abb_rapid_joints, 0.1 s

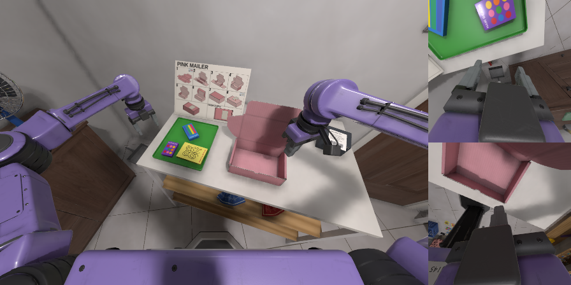R joints 138 67 57 125 -33 -110 68, 397 -254 212, 0 0 -100, 35 -94 0, 0. L joints 100 46 77 73 -49 -104 -77, 602 314 118, -1 0 -100, -70 71 1, 76. Torso joints 701. Base. Head 0 52. Camera 125 0 610, 61 0 -79, 0 -100 0
T_ROB_R: MoveAbsJ [138.4,67.2,57.0,125.2,-33.4,-110.0,68.2], vmax, fine, tool0;
T_ROB_R: g_MoveTo 0.0;
T_ROB_L: MoveAbsJ [99.7,46.0,76.6,73.2,-49.0,-104.1,-76.5], vmax, fine, tool0;
T_ROB_L: g_MoveTo 75.9;
Set_torso [700.8];
Set_base [0.0,0.0,0.0];
Set_head [-0.1,52.1];

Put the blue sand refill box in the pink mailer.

T_ROB_R: MoveAbsJ [138.5,67.1,57.0,125.3,-33.3,-110.0,68.3], vmax, fine, tool0;
T_ROB_L: MoveAbsJ [99.7,46.1,76.6,73.4,-49.1,-104.0,-76.5], vmax, fine, tool0;
Set_base [0.0,0.0,-6.5];
